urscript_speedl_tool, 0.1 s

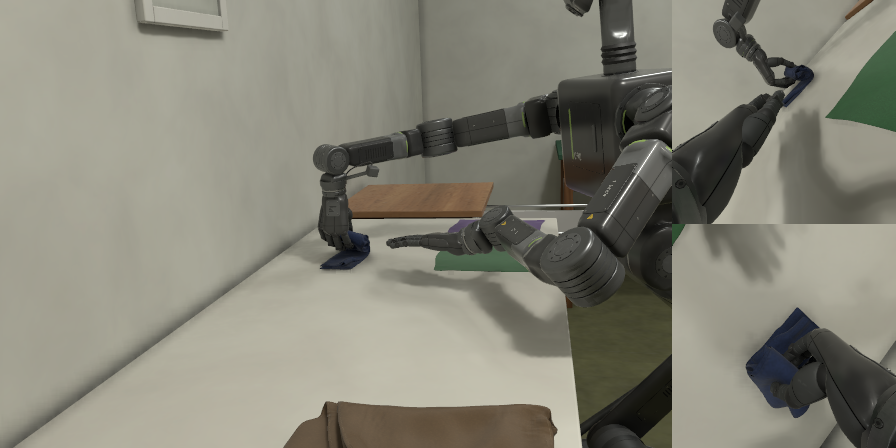R 5 400 1635, 19 75 63, -22 66 -72, 14, tips 15 28 124, 21 58 126, 4 57 125, -12 51 122, -28 52 110. L 169 431 1401, -42 87 24, 64 48 -60, 30, tips 55 -104 74, 26 -144 97, 4 -153 102, -18 -145 97, -40 -123 85. Base. Camera 1227, -1 21 98, 100 7 0

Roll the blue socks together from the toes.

speedl(in_tool([0.005, 0.000, 0.005, 0.00, 0.00, 0.00]), a=5) # right
rq_move(255) # right
set_thumb([0.000, 0.000, 0.000]) # right
set_index([0.000, 0.000, 0.000]) # right
set_middle([0.000, 0.000, 0.000]) # right
set_ring([0.000, 0.000, 0.000]) # right
set_little([0.000, 0.000, 0.000]) # right
speedl(in_tool([0.000, 0.000, 0.000, 0.00, 0.00, 0.00]), a=5) # left
rq_move(176) # left
set_thumb([0.000, 0.000, 0.000]) # left
set_index([0.000, 0.000, 0.000]) # left
set_middle([0.000, 0.000, 0.000]) # left
set_ring([0.000, 0.000, 0.000]) # left
set_little([0.000, 0.000, 0.000]) # left
set_base([0.000, 0.000, 0.00])
